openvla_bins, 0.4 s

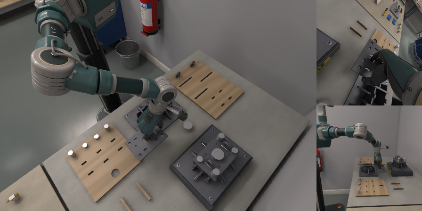R -17 112 753, 14 43 89, -72 67 -21, 34, tips 15 12 124, 15 77 126, 6 44 64, -10 41 57, -21 40 52. Base. Camera 1641, -2 -53 -84

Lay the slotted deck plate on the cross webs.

143 52 162 127 126 127 50 128 128 128 128 128 128 128 128 127 128 129 127 128 129 127 128 128 128
